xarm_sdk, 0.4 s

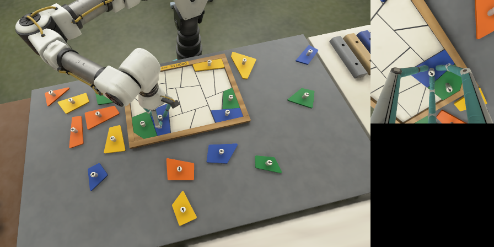R 490 -340 27, 1 0 -100, 21 -98 0, 23, tips 0 -19 199, 16 9 199, -15 8 199. Base. Camera 814 -352 700, -36 12 -92, 41 91 -4
arm.set_servo_cartesian([489.6, -340.4, 27.3, -180.0, -0.5, 11.9])
arm.set_gripper_position(111)
arm.move_thumb(0.0, -18.8, 199.1)
arm.move_index(15.9, 8.5, 199.0)
arm.move_middle(-14.7, 8.2, 198.8)
base.move(0.0, 0.0, 0.0)

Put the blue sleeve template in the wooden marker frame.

arm.set_servo_cartesian([489.4, -340.7, 38.9, -180.0, -0.5, 11.9])
arm.set_gripper_position(146)
arm.move_thumb(0.0, -22.8, 199.2)
arm.move_index(17.8, 9.7, 199.2)
arm.move_middle(-17.4, 10.1, 198.9)
base.move(0.1, 0.1, 0.0)
